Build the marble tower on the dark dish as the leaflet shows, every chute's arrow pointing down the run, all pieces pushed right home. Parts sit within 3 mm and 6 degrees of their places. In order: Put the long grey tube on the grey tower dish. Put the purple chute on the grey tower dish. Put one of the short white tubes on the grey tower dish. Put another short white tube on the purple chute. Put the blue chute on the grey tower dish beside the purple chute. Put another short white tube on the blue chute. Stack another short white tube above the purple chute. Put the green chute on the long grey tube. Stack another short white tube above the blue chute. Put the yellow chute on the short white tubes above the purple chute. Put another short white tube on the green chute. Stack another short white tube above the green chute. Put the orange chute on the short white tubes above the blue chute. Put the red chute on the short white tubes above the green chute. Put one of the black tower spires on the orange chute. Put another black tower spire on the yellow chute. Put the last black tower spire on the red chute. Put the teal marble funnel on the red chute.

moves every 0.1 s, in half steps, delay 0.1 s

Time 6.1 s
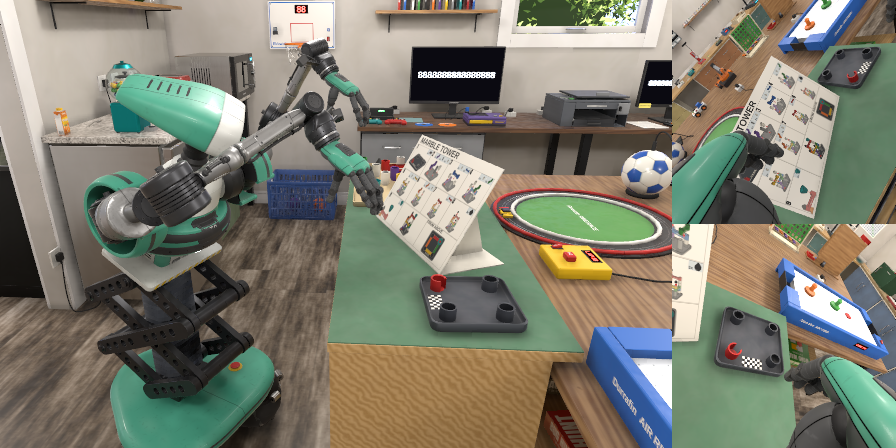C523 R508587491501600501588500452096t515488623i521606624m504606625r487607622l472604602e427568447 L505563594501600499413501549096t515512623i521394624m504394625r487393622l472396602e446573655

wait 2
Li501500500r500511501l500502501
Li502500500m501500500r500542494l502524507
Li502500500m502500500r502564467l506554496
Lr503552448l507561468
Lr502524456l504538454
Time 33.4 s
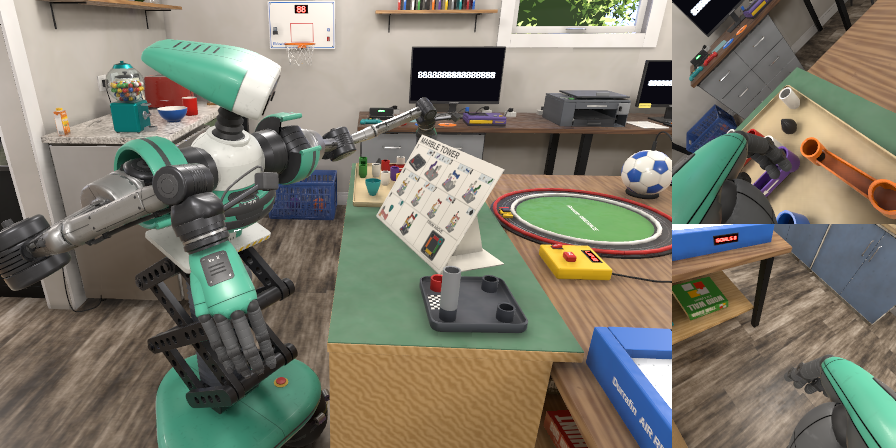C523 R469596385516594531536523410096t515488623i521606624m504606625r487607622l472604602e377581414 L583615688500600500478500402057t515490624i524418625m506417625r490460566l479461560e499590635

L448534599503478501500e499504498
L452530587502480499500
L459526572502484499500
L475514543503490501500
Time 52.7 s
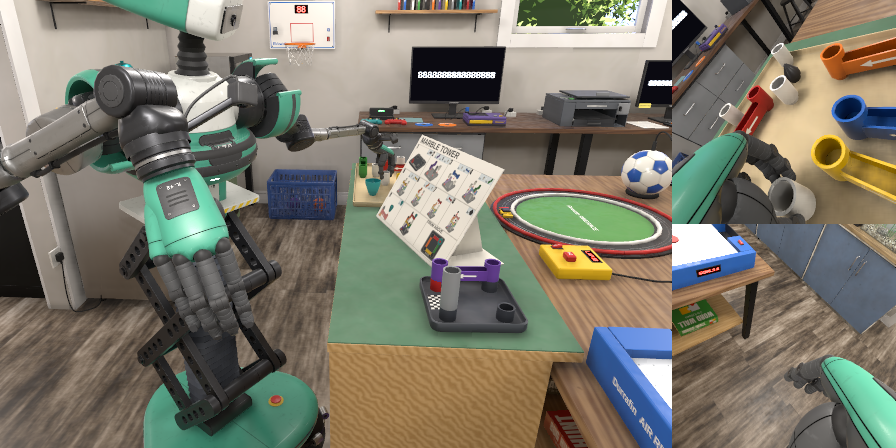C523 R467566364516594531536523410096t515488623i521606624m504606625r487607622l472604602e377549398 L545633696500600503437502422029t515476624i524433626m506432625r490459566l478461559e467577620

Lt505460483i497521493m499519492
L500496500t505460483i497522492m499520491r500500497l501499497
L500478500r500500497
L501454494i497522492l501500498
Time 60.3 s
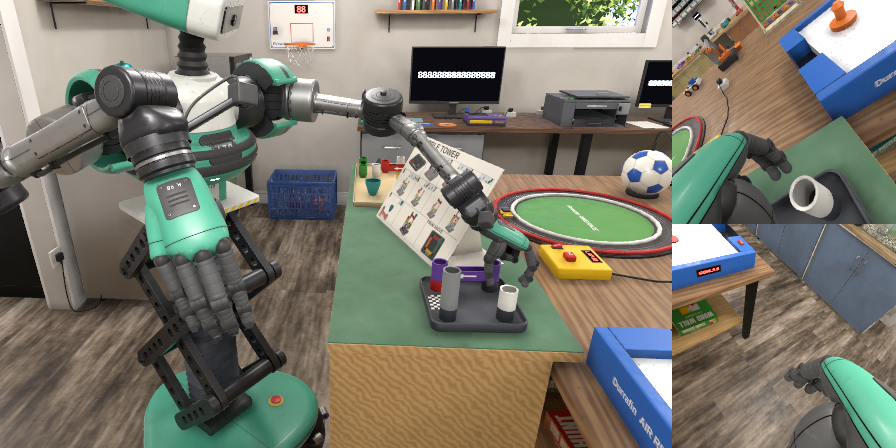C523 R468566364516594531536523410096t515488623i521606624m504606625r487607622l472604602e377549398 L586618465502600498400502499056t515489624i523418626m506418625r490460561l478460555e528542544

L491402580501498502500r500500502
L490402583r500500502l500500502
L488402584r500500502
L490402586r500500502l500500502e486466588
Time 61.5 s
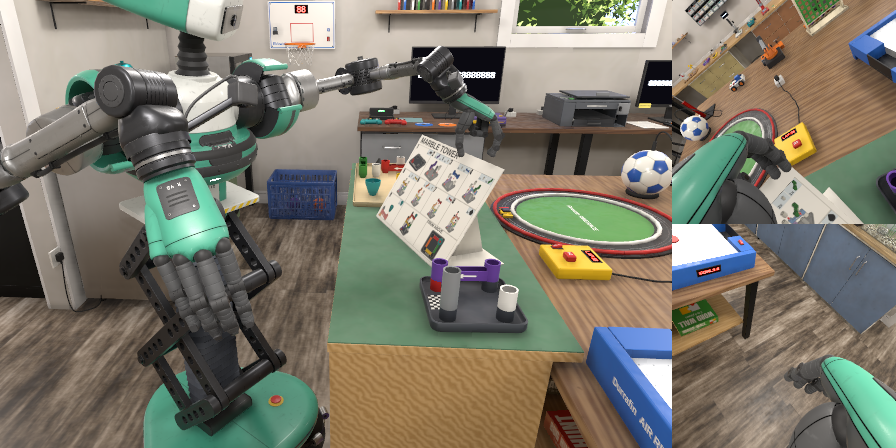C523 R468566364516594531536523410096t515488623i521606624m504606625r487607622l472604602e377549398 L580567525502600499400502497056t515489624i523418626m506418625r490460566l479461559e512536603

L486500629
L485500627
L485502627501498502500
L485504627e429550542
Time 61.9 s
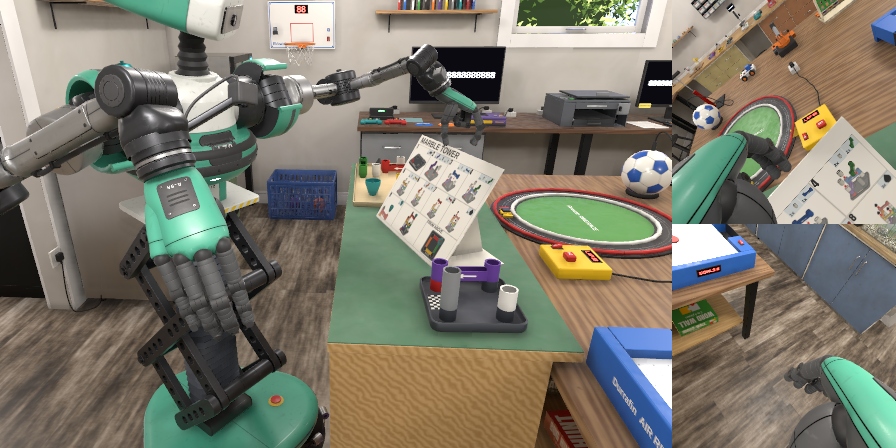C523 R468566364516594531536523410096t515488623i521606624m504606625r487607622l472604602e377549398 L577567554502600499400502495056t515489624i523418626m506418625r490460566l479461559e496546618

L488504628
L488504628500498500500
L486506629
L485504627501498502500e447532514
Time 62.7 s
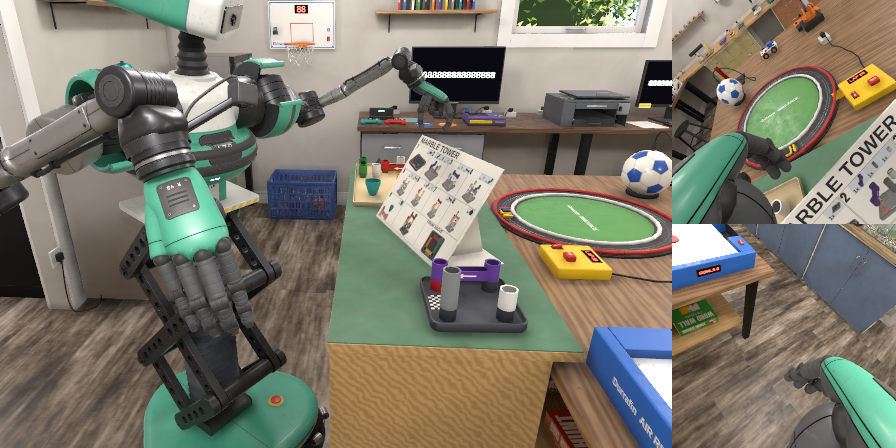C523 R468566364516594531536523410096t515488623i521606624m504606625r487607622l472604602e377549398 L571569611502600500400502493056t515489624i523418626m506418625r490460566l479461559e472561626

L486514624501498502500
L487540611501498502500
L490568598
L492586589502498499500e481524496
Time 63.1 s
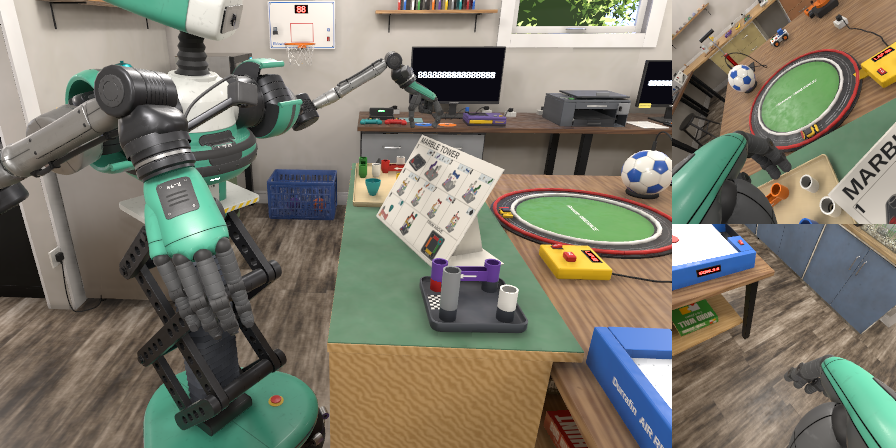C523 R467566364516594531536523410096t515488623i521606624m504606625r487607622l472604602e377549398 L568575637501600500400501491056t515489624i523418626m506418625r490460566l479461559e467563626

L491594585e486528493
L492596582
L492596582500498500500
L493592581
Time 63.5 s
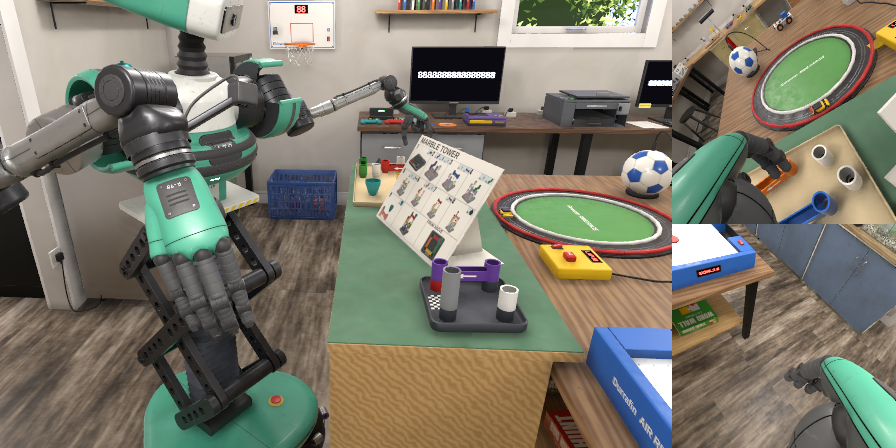C523 R468566364516594531536523410096t515488623i521606624m504606625r487607622l472604602e377549398 L566596656501600501400501491056t515489624i523418626m506418625r490460566l479461559e466567625

L495586575502498499500
L494576567
L496564555
L498536533
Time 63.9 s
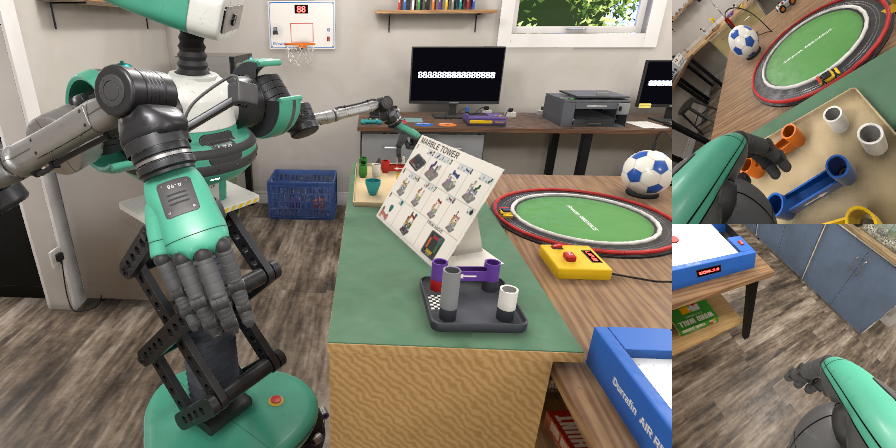C523 R468566364516594531536523410096t515488623i521606624m504606625r487607622l472604602e377549398 L564614672501600501401501489056t515489624i523418626m506418625r490460566l479461559e473568623

L501510509
hold
hold
hold
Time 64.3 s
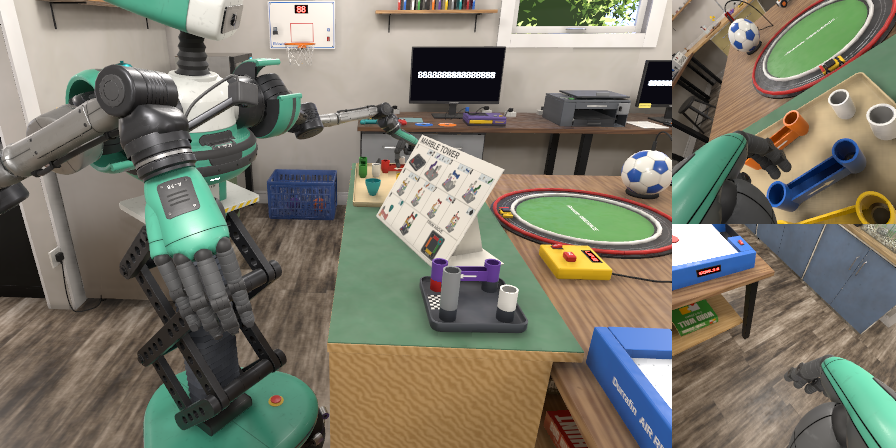C523 R467566364516594531536523410096t515488623i521606624m504606625r487607622l472604602e377549398 L564617675501600501401501489056t515489624i523418626m506418625r490460566l479461559e473568623

B498502500
B495507500
B491512500
B488517500
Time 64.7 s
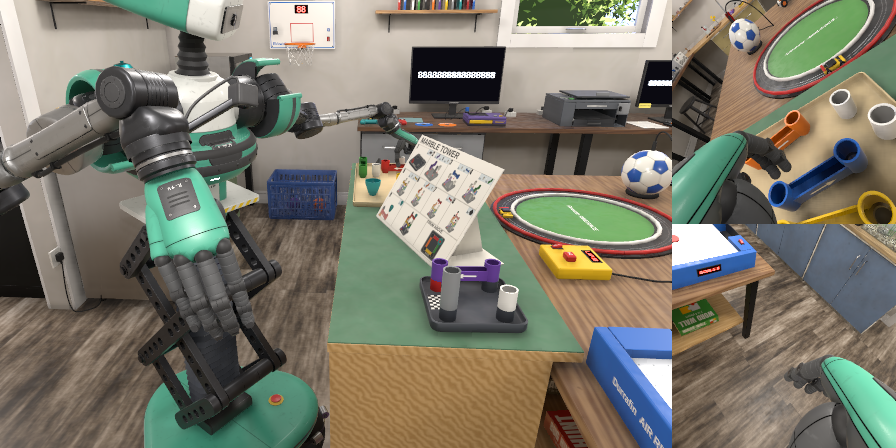C523 R467566366516594531536524410096t515488623i521606624m504606625r487607622l472604602e377549402 L564616677501600502401501489056t515489624i523418626m506418625r490460566l479461559e474568626

B485522500
B481526500
B478530501
B477533501
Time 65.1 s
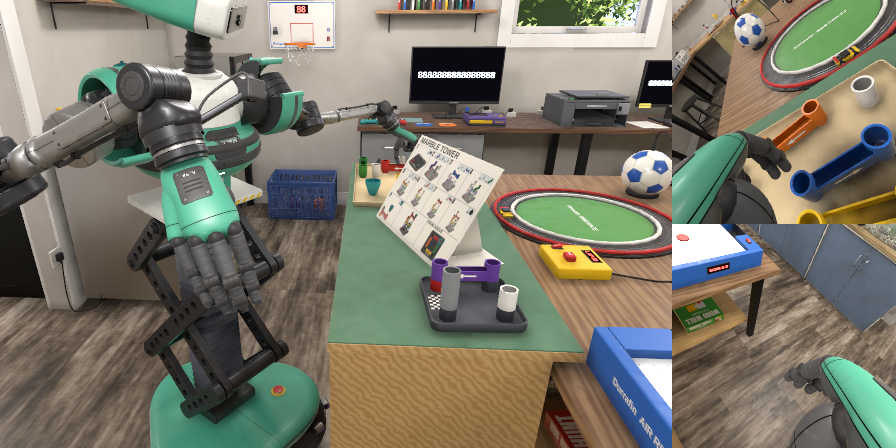C523 R468566379516594531536524410096t515488623i521606624m504606625r487607622l472604602e378549415 L565617690501600502401501489056t515489624i523418626m506418625r490460566l479461559e474568640

B475535500
B473537500
B472539500
B472539501
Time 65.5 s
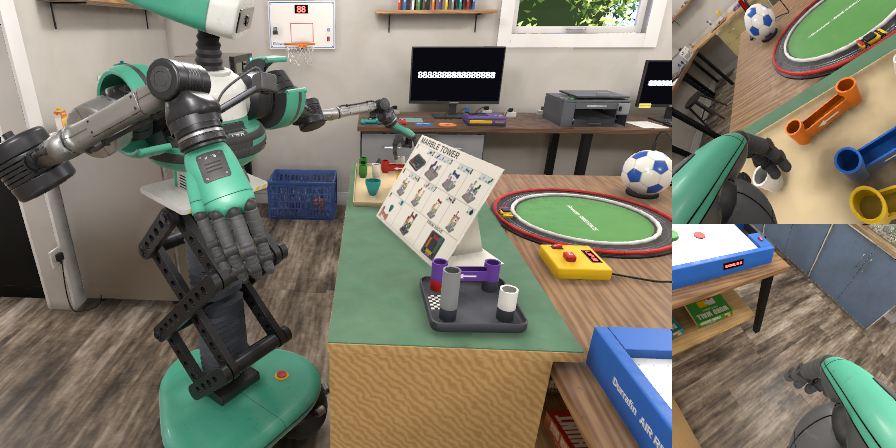C523 R470566398516594531536523410096t515488623i521606624m504606625r487607622l472604602e379549435 L566617709501600501401501489056t515489624i523418626m506418625r490460566l479461559e475568660

B472539501
B472539500
B473537500
B475534501
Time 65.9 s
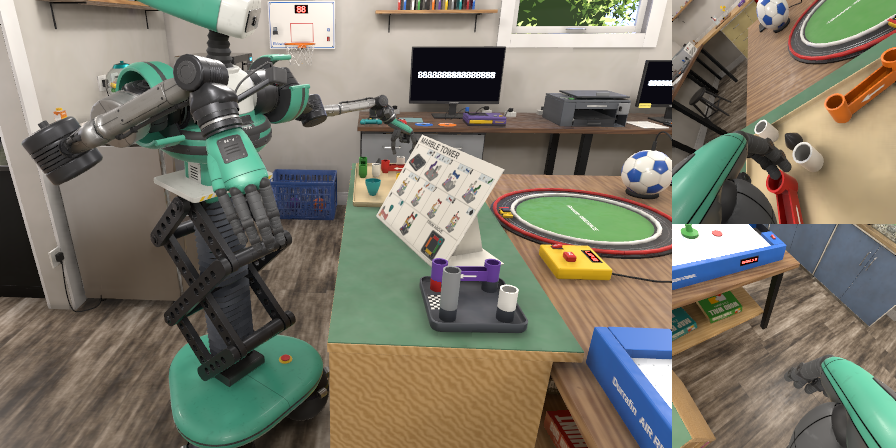C523 R471566420516594531536523410096t515488623i521606624m504606625r487607622l472604602e380549456 L566617730501600501401501489056t515489624i523418626m506418625r490460566l479461559e476568681

B477532500
B480529500
B482525500
B485521500
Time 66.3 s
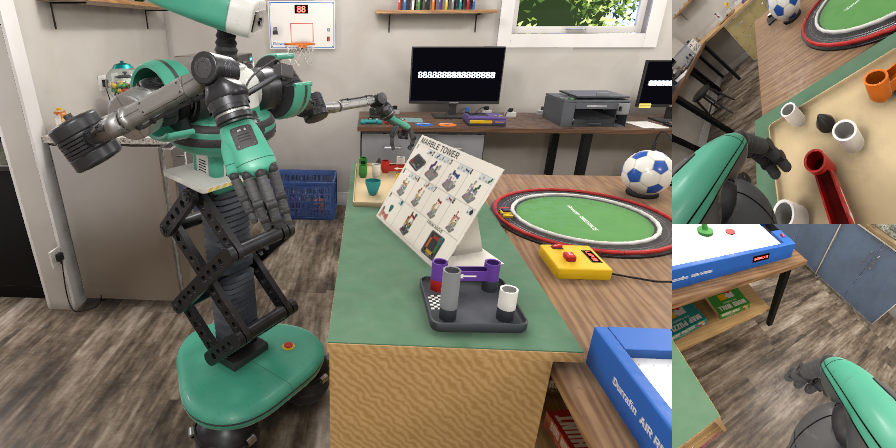C523 R472565436516594531537523410096t515488623i521606624m504606625r487607622l472604602e381549471 L567617747501600501401501489056t515489624i523418626m506418625r490460566l479461559e477568696

B489516500
B492511501
B495506500
hold
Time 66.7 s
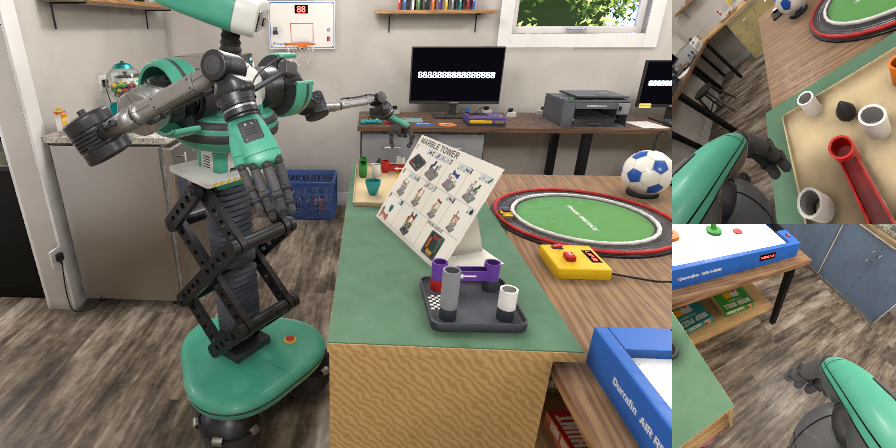C523 R472566444516594531537523410096t515488623i521606624m504606625r487607622l472604602e381549478 L567617755501600501401501489056t515489624i523418626m506418625r490460566l479461559e477568703

hold
hold
hold
hold
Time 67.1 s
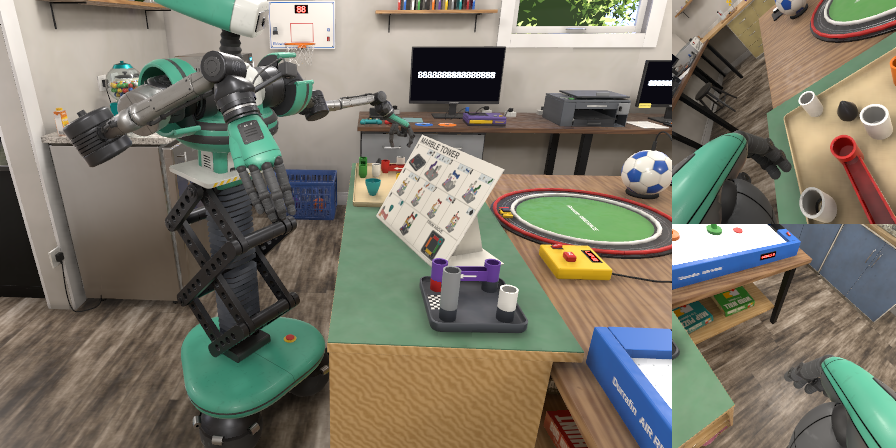C523 R472566444516594531537523410096t515488623i521606624m504606625r487607622l472604602e381549478 L567617755501600501401501489056t515489624i523418626m506418625r490460566l479461559e477568703

L502510499500494500500
L504520495500490500500
L506524494500490500500
L507522496500490500500
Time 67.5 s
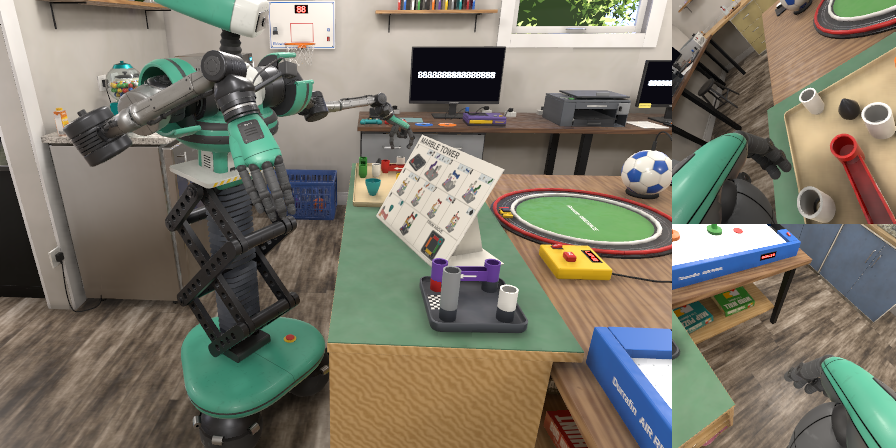C523 R472566444516594531537523410096t515488623i521606624m504606625r487607622l472604602e381549478 L568620755501600501401501484056t515489624i523418626m506418625r490460566l479461559e476570702

L503514498
L500504500500498500500
hold
hold
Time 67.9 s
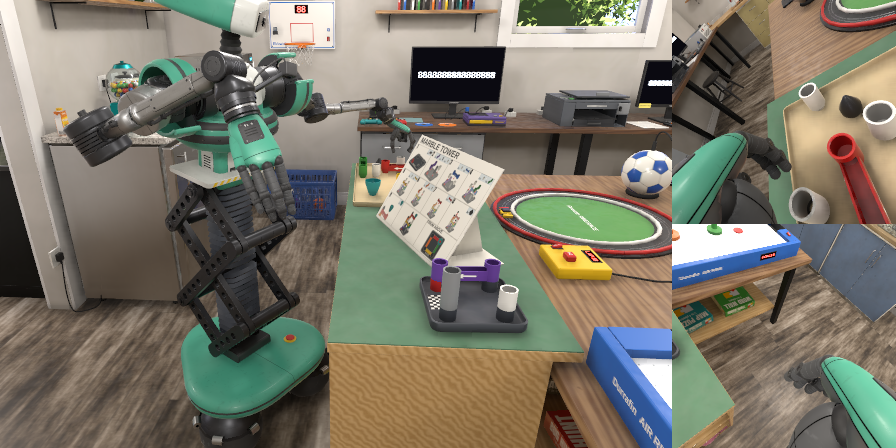C523 R472566444516594531537523410096t515488623i521606624m504606625r487607622l472604602e381549478 L568622754501600501402501480056t515489624i523418626m506418625r490460566l479461559e476570702

L500530500t500497500i500502500m500503500
L500556500501498502500t500492500i500508500m500508500
L500552500t500488500i500512500m500512500
L500534500t500489500i500512500m500512500
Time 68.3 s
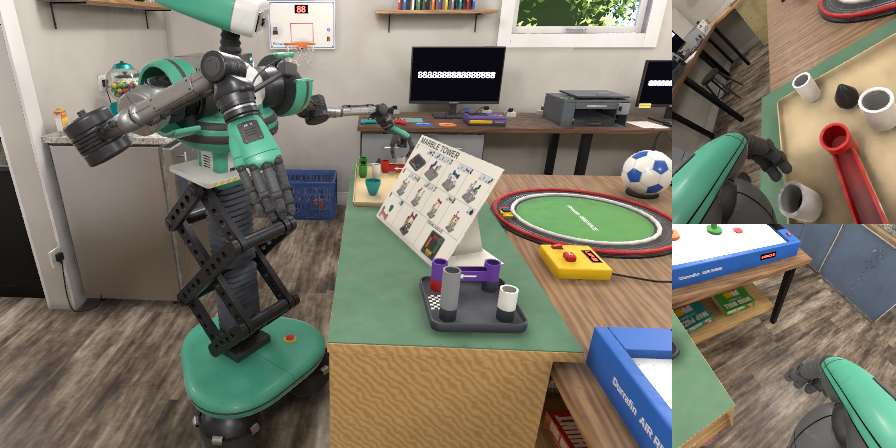C523 R472566444516594531537523410096t515488623i521606624m504606625r487607622l472604602e381549478 L568631754500600502402500480042t515482624i523425626m506425625r490460566l479461559e478572701

L497516499t500490500i500511500m500511500
L497504499t500495500i500506500m500505500
Lt501495499i500504499m500503499
Lt502478493i499511496m500509495r500500498l500500498
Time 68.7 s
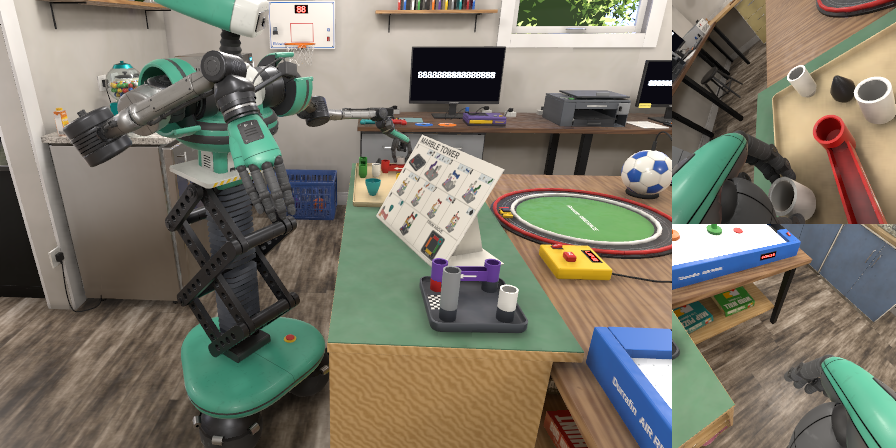C523 R472566444516594531537523410096t515488623i521606624m504606625r487607622l472604602e381549478 L568633754500600502402500480030t515477625i524432626m506432626r490460566l479461559e478573700

Lt504464485i498518493m499516492r500500497
Lt505460482i497521492m499518491l501500497
L500496500t505460483i496522493m499520492r500500497
L500478500r500500497l501499498
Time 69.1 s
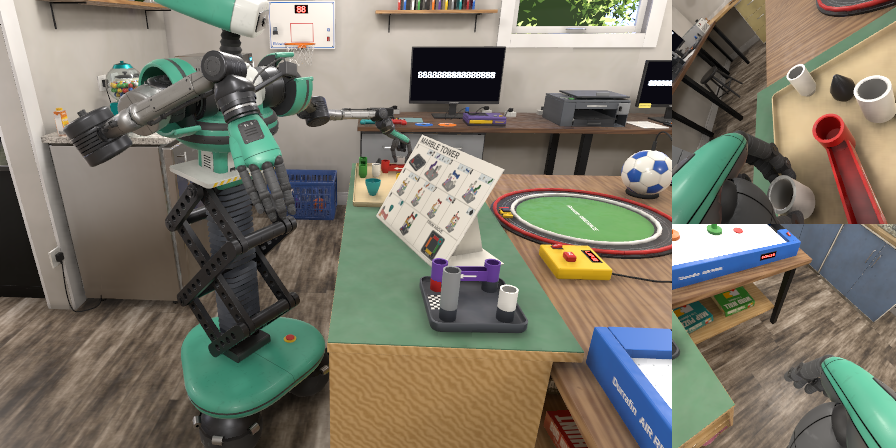C523 R472566444516594531537523410096t515488623i521606624m504606625r487607622l472604602e381549478 L568633754500600502402500480027t515474624i524433625m506433624r490460563l479460556e478573700

L499456496l500500498
L500436474500504500500t504462484m500519492r500500497l500500498
L498422446500508500500t504465486i498520493m500517493l500500498
L497420418500510500500t503468488i498518494m500515494r500499497l500499498
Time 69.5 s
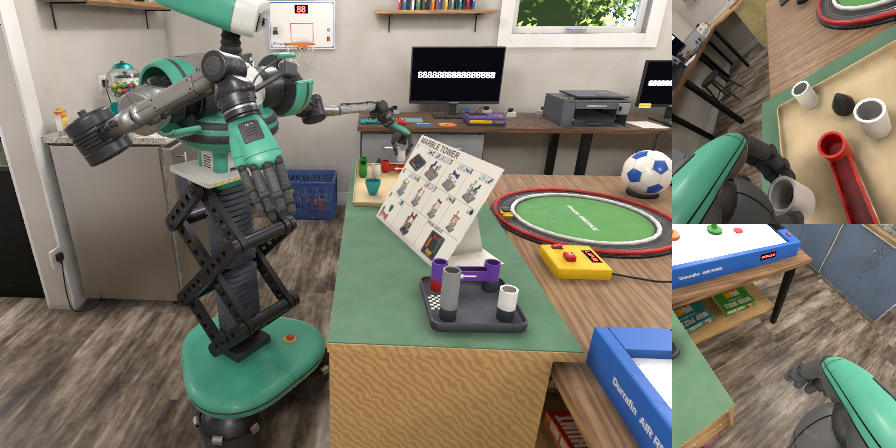C523 R472566444516594531537523410096t515488623i521606624m504606625r487607622l472604602e381549478 L568620748500600502402501482027t515475624i524433626m506433625r490460560l479460554e472571703

L497426397500512500500t503471490i498516495m499514495l500499498e451502506
L496430388498512501500t503473491i497515495m499513495r500499498l500499498e462500504
L496432388498512501500t502474491r500499498e473498503
L496434385498514501500t502475492i498514496m500512495l500499499e482496502
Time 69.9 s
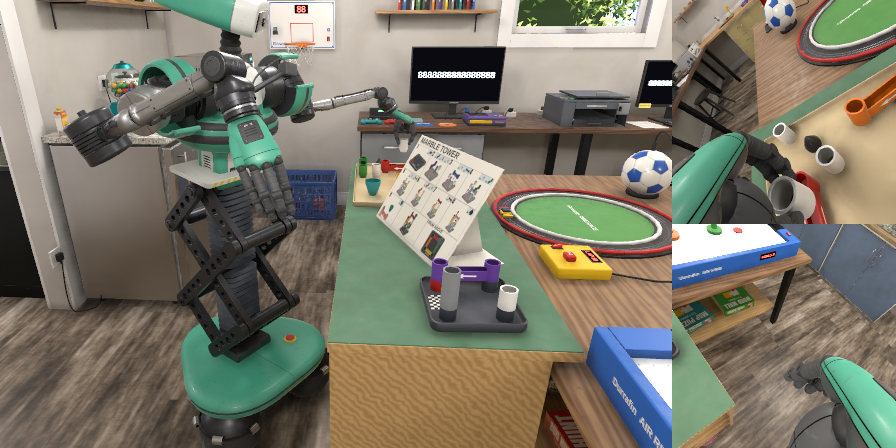C523 R472566444516594531537523410096t515488623i521606624m504606625r487607622l472604602e381549478 L567605725501600503400501491027t515475624i524433626m505433625r490459557l478459552e462571704

L496436385498514501500t502474491i498515495m500513495r499499499e492494503
L496436385498514501500t503470489i498517494m500514494r499498499e502492503
L496438385498514501500t503469489m500515494
L497438382498514501500t504465487i497519494m500517493
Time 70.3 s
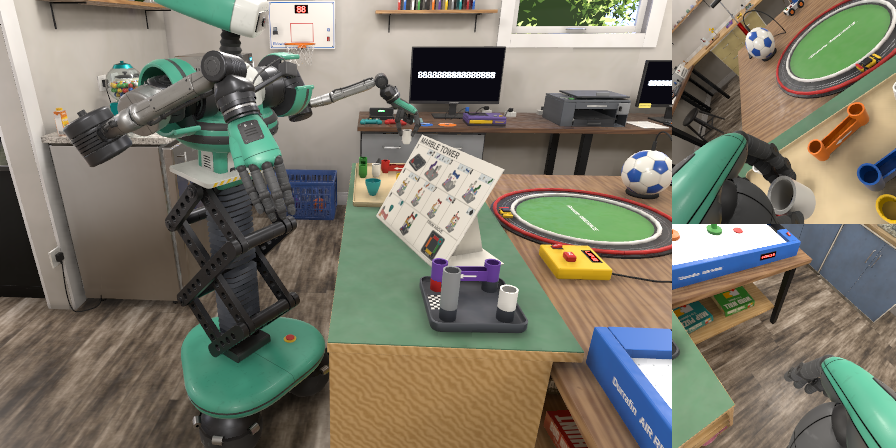C523 R472566444516594531537523410096t515488623i521606624m504606625r487607622l472604602e381549478 L567591700501600503400501501027t515475624i525433625m506433625r490457556l478458551e462569705

L497438382498514501500t504464485i496520493m500518492e531484504
L497438382498514501500e542486501
L497438382498514501500t504465486i496519494m499517493e549480501
L497440382498514501500t504466487i497519494e558472500
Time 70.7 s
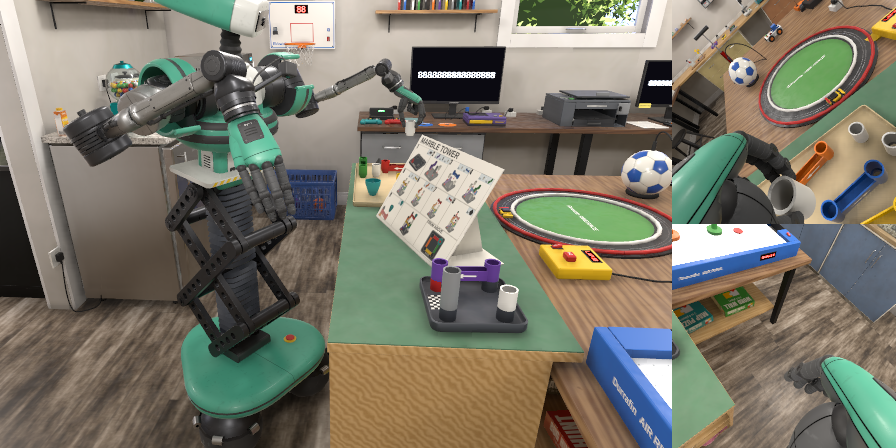C523 R472566444516594531537523410096t515488623i521606624m504606625r487607622l472604602e381549478 L566578674501600502401501512027t515475624i524433625m506433625r490457556l478458551e470565706

L496440385498514501500e564470496
L496440385498514501500t503468488i498518494m500516494e571464492
L496440385497514499500t503469488m500515494e576458484
L496450381498514501500t503470489i497517494m500514494e576454481
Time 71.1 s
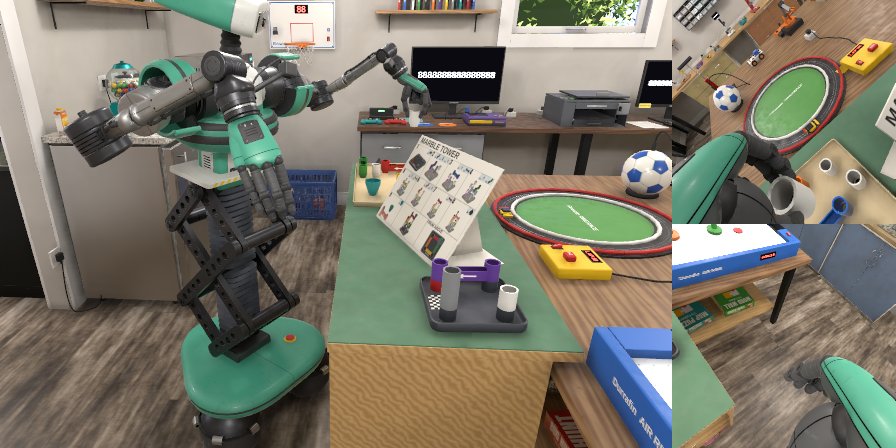C523 R472566444516594531537523410096t515488623i521606624m504606625r487607622l472604602e381549478 L565565648501600501402501522027t515475624i525433625m506433625r490457556l478458551e485557704

L496458381500514500500t503471490i497516495e576448474
L495478376500514500500e575450465
L496490374497514499500
L495504372498514501500m500514495
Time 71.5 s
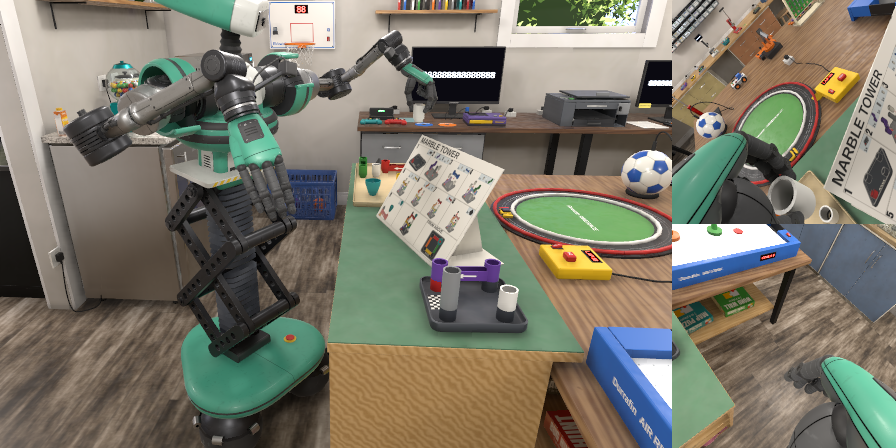C523 R472566444516594531537523410096t515488623i521606624m504606625r487607622l472604602e381549478 L564560620501600500405500532027t515475624i524433625m506433625r490457556l478458551e502545696

L496506371498516501500
L496512371497516499500
L496520374499514498500
L495530376499514498500
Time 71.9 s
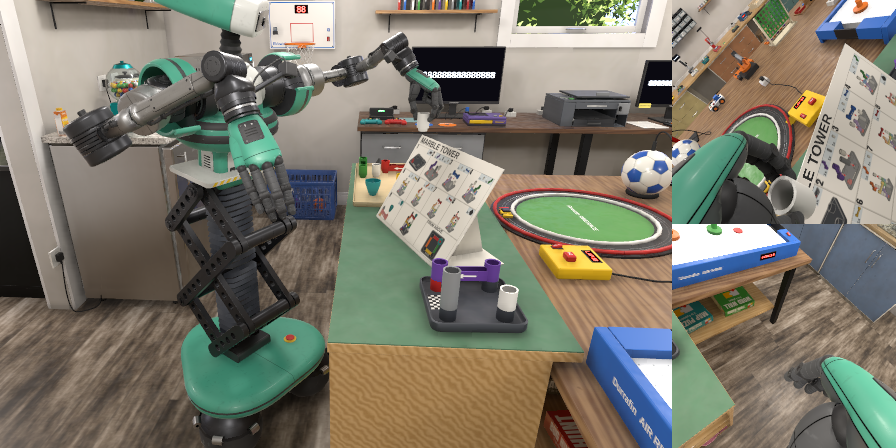C523 R472566444516594531537523410096t515488623i521606624m504606625r487607622l472604602e381549478 L563562592500600500410500543027t515475624i525433625m507433625r490457556l478458551e516534682

L496540378497514499500t502472490m499513494e548466420
L496546378497514499500e544468414
L497544380499514498500
L497546380499514498500t503470490i497517495m499514495
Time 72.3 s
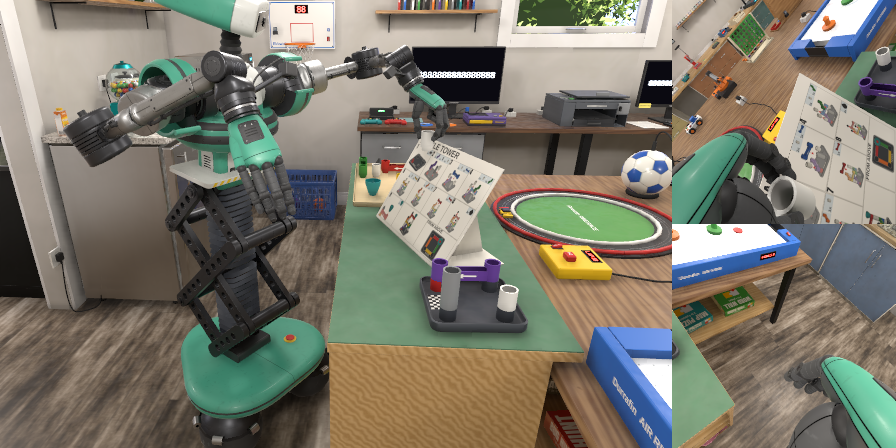C523 R472566444516594531537523410096t515488623i521606624m504606625r487607622l472604602e381549478 L561572565499600500415499553027t515475624i525433625m506433625r490457556l478458551e526527663

L497546380497514499500t504468488i497518494m499515494
L497546380497514499500
L497546380497514499500e513508393
L497546380496514498500e504508390
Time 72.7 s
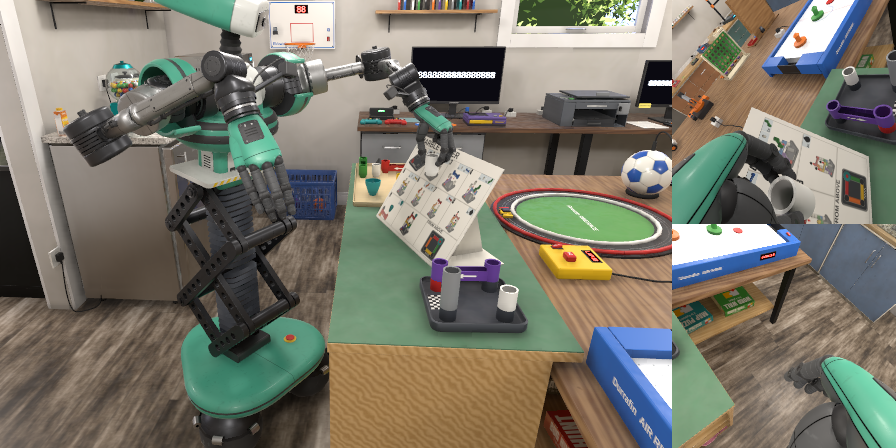C523 R472566444516594531537523410096t515488623i521606624m504606625r487607622l472604602e381549478 L560582538498600500421499561027t515475624i524433626m506433625r490457556l478458551e531527639

L497546380498514497500
L499544379499514498500
L498548381499514498500
L500546383496514498500
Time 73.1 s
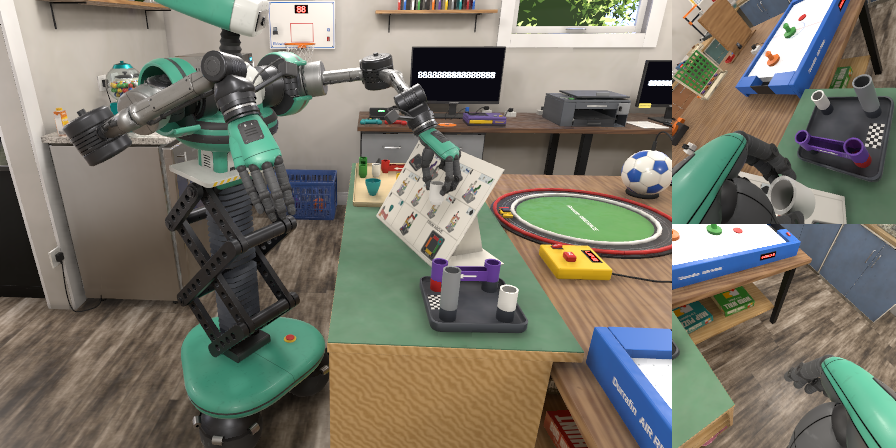C523 R472566444516594531537523410096t515488623i521606624m504606625r487607622l472604602e381549478 L558593512498600501428498569027t515475624i524433626m506433625r490457556l478458551e528533613

L500544390496512498500
L501538403498510497500
L502528422498510497500
L503516457
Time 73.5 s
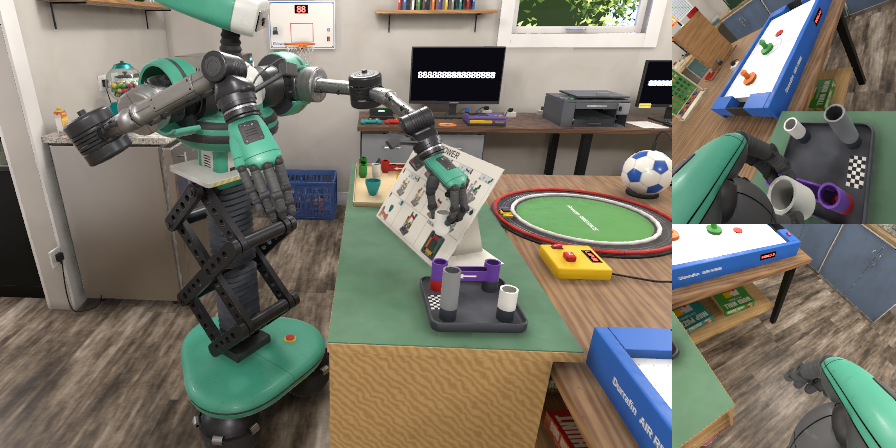C523 R472566444516594531537523410096t515488623i521606624m504606625r487607622l472604602e381549478 L557602490498600500434499575027t515475624i524433626m506433625r490457556l478458551e515543590

L504506488
L507500503
hold
hold
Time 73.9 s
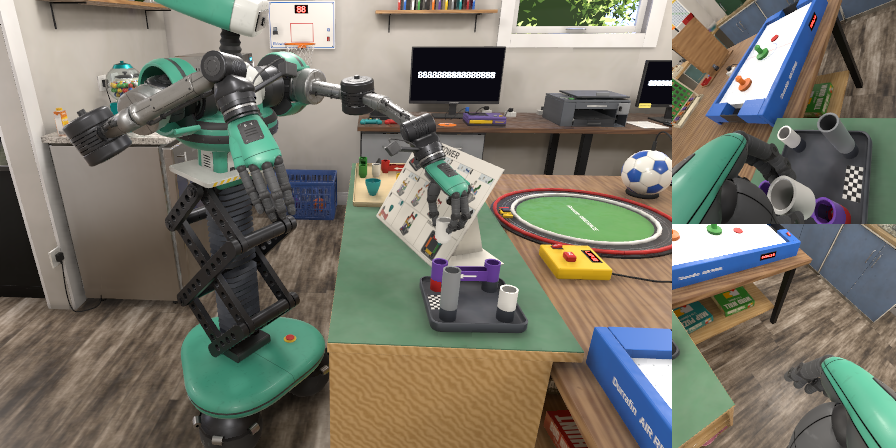C523 R472566444516594531537523410096t515488623i521606624m504606625r487607622l472604602e381549478 L558603489499600499435500576027t515475624i524433626m506433625r490457556l478458551e513544587

hold
L498518501t503469489
L498538504497500499500
L499546503
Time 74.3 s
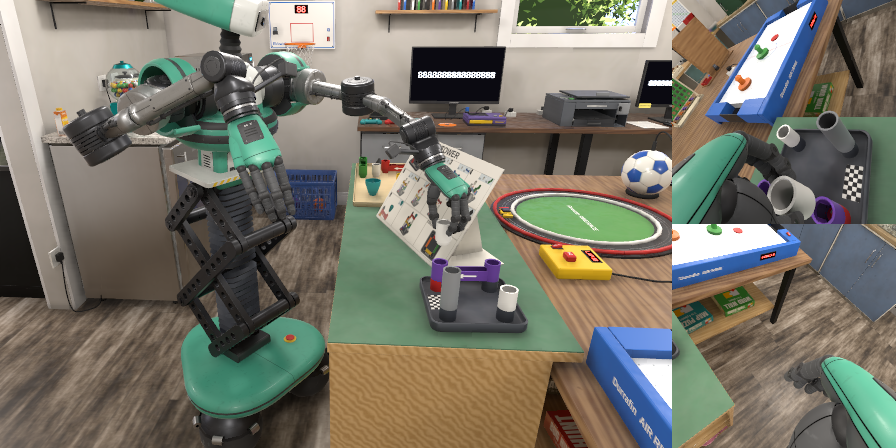C523 R472566444516594531537523410096t515488623i521606624m504606625r487607622l472604602e381549478 L557607489500600499435501576027t515475624i524433626m506433625r490457556l478458551e514546588

L501544502e495516496
L500536500
L500528500
L498522501
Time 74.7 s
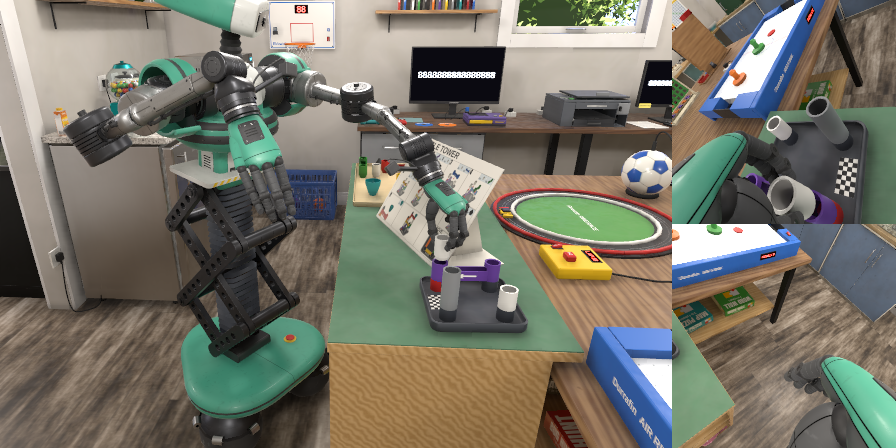C523 R472566444516594531537523410096t515488623i521606624m504606625r487607622l472604602e381549478 L557615489499600498435501576027t515475624i524433625m506433625r490457556l478458551e512550587

L501516502
L501514502
L500512500
hold
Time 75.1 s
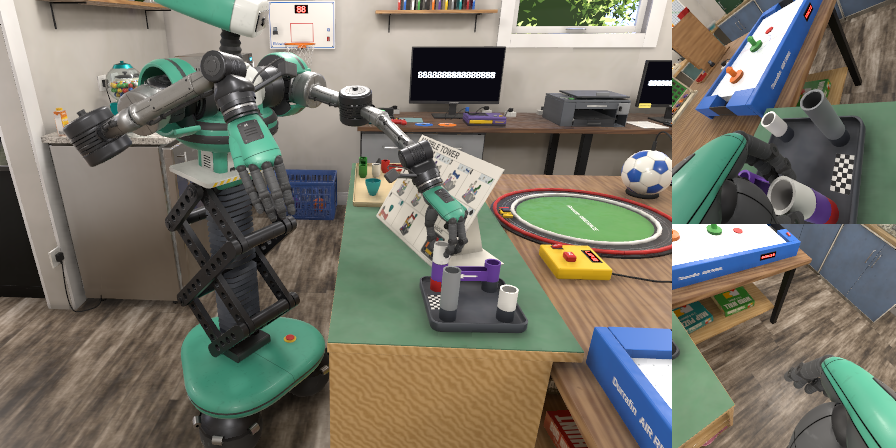C523 R472566444516594531537523410096t515488623i521606624m504606625r487607622l472604602e381549478 L557618489499600498435501576027t515475624i525433625m506433625r490457556l478458551e511551586

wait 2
L501504502
L501506502
L503508501
hold
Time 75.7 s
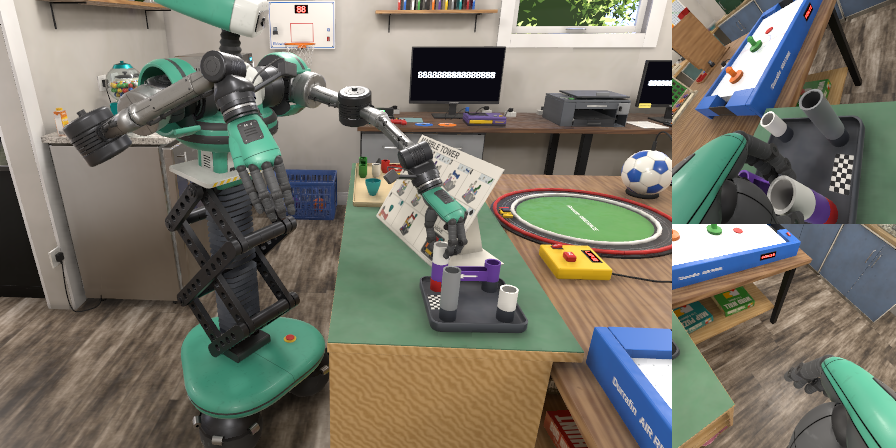C523 R472566444516594531537523410096t515488623i521606624m504606625r487607622l472604602e381549478 L557618489500600498434501576027t515475624i525433625m506434625r490457556l478458551e511552586

L501508502
Lt503468488i496519493
hold
hold
Lt501483496i499510498m501508498
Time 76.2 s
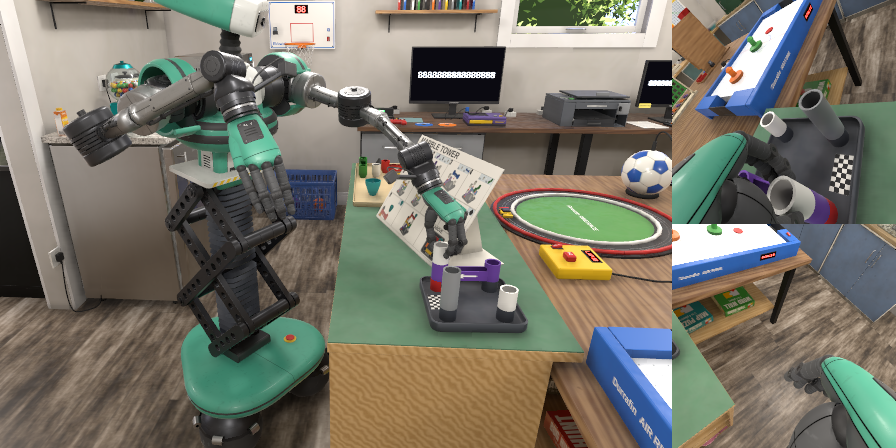C523 R472566444516594531537523410096t515488623i521606624m504606625r487607622l472604602e381549478 L557618489500600498435501576027t515475624i523433625m505433625r490457556l478458551e511552586

L504506502t501500500i501500500m500501500
Lt500501500i501499500m500499500
L501504502t500501500i500499500m500498500
L501500502t500501500i500498500m500498500
L501490502t500502500i500498500m500497500
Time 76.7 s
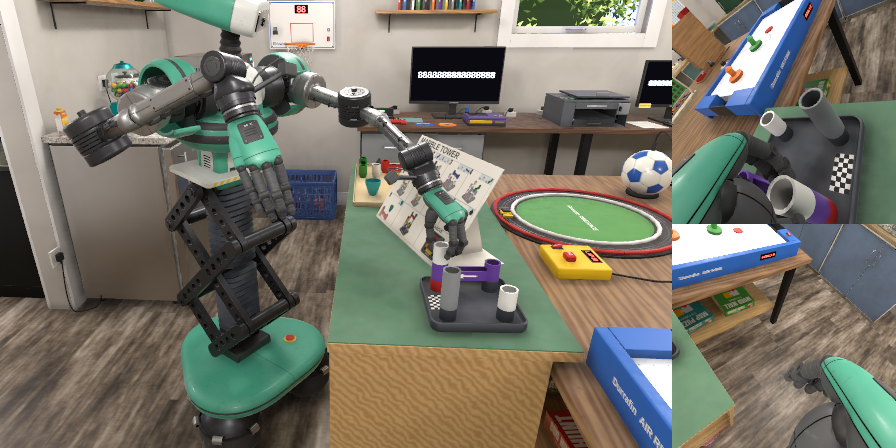C523 R472566444516594531537523410096t515488623i521606624m504606625r487607622l472604602e381549478 L557619489500600498434501576032t515478624i524431626m506432625r490457556l478458551e511552586

L499464503t500508500i500492500m500492500r500502504l501502502
L498438508t500512500i499487500m500487500r500501504l500501503
L497432535t500510500r500502507l501502506
L492440565t500505500l500501504e564444587
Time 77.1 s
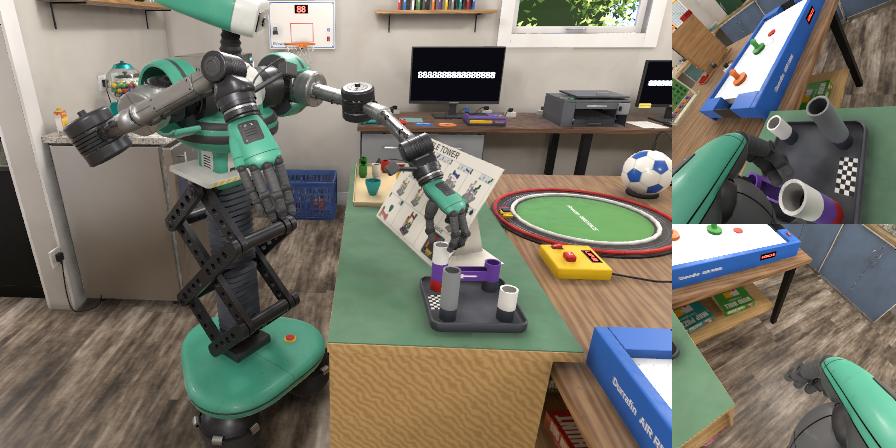C523 R472566444516594531537523410096t515488623i521606624m504606625r487607622l472604602e381549478 L557610491500600498435502576051t515487624i524421626m506421625r490458559l478459553e518545593

L491446592501504502500r500500504e563440607
L490448612501506502500m501499500r500500502l500500502
L490450624501508502500r500500502
L490452626501510502500
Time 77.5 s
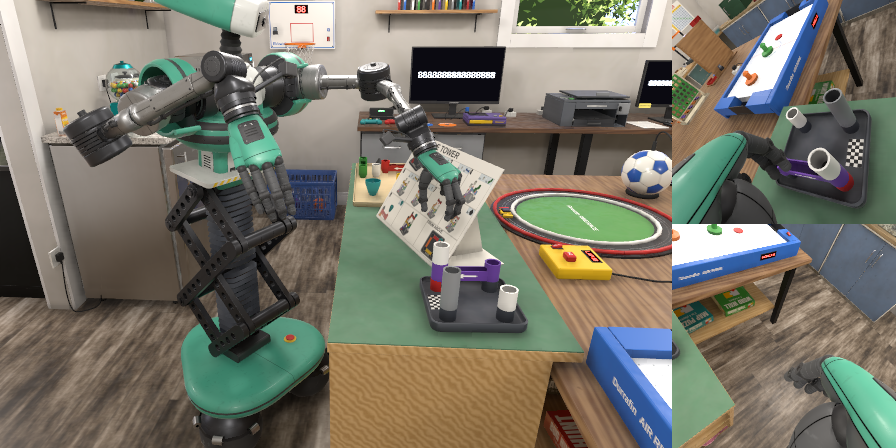C523 R472566444516594531537523410096t515488623i521606624m504606625r487607622l472604602e381549478 L556597511501600497437503577057t515490624i523417626m506417625r490459564l478460558e530534619

L491454625502514503500r500500502l501500501
L494456626502516503500e500482631
L497458626504520502500
L497458626504524502500l500500501
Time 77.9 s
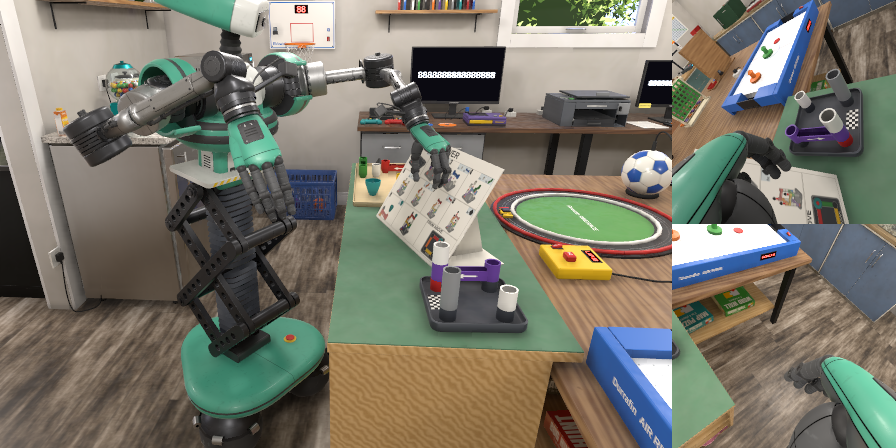C523 R472566444516594531537523410096t515488623i521606624m504606625r487607622l472604602e381549478 L555587538501600497445503583057t515490624i523417626m507417625r490459566l479461559e531531648

L500458627501526502500
L503460628501530502500
L504460629504534502500
L505460628504538502500
